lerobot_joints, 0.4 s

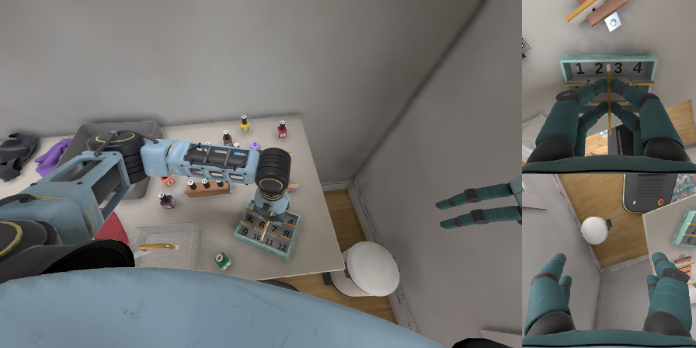R joints 135 95 -118 134 -81 106 131, 321 -365 295, 0 0 -100, 0 100 0, 112, tips 19 -66 131, 19 66 131, -19 66 131, -19 -66 131. L joints 58 29 -86 116 60 -90 166, 334 20 90, 0 0 -100, -17 -99 0, 0, tips 19 6 130, 19 -7 130, -19 -6 130, -19 7 130. Torso joints 778. Base. Camera 119 -13 646, 51 14 -85, 23 -97 -2
{"right_j1.pos": 135.3, "right_j2.pos": 94.9, "right_j3.pos": -117.7, "right_j4.pos": 134.0, "right_j5.pos": -81.0, "right_j6.pos": 105.5, "right_j7.pos": 131.1, "right_grip.pos": 100, "right_thumb_x.pos": 18.6, "right_thumb_y.pos": -65.9, "right_thumb_z.pos": 131.1, "right_index_x.pos": 18.6, "right_index_y.pos": 65.8, "right_index_z.pos": 131.2, "right_middle_x.pos": -18.6, "right_middle_y.pos": 65.8, "right_middle_z.pos": 131.2, "right_ring_x.pos": -18.6, "right_ring_y.pos": -65.8, "right_ring_z.pos": 131.2, "left_j1.pos": 58.4, "left_j2.pos": 28.9, "left_j3.pos": -86.4, "left_j4.pos": 116.2, "left_j5.pos": 60.3, "left_j6.pos": -90.1, "left_j7.pos": 166.2, "left_grip.pos": 0, "left_thumb_x.pos": 18.8, "left_thumb_y.pos": 6.2, "left_thumb_z.pos": 129.5, "left_index_x.pos": 18.6, "left_index_y.pos": -6.9, "left_index_z.pos": 130.0, "left_middle_x.pos": -18.6, "left_middle_y.pos": -5.7, "left_middle_z.pos": 130.4, "left_ring_x.pos": -18.6, "left_ring_y.pos": 7.5, "left_ring_z.pos": 129.8, "t1.pos": 777.9, "forward.pos": 0.0, "left.pos": 0.0, "turn_left.pos": 0.0}

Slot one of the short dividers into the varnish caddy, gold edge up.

{"right_j1.pos": 135.3, "right_j2.pos": 94.9, "right_j3.pos": -117.8, "right_j4.pos": 134.0, "right_j5.pos": -81.0, "right_j6.pos": 105.5, "right_j7.pos": 131.1, "right_grip.pos": 100, "right_thumb_x.pos": 18.6, "right_thumb_y.pos": -65.8, "right_thumb_z.pos": 131.2, "right_index_x.pos": 18.6, "right_index_y.pos": 65.7, "right_index_z.pos": 131.2, "right_middle_x.pos": -18.6, "right_middle_y.pos": 65.7, "right_middle_z.pos": 131.2, "right_ring_x.pos": -18.6, "right_ring_y.pos": -65.7, "right_ring_z.pos": 131.2, "left_j1.pos": 57.2, "left_j2.pos": 28.9, "left_j3.pos": -87.7, "left_j4.pos": 114.6, "left_j5.pos": 58.5, "left_j6.pos": -88.1, "left_j7.pos": 164.8, "left_grip.pos": 0, "left_thumb_x.pos": 18.8, "left_thumb_y.pos": -19.8, "left_thumb_z.pos": 112.5, "left_index_x.pos": 18.6, "left_index_y.pos": 31.9, "left_index_z.pos": 97.0, "left_middle_x.pos": -18.6, "left_middle_y.pos": 33.8, "left_middle_z.pos": 95.4, "left_ring_x.pos": -18.6, "left_ring_y.pos": -31.0, "left_ring_z.pos": 97.0, "t1.pos": 777.9, "forward.pos": -0.1, "left.pos": -0.1, "turn_left.pos": 0.0}
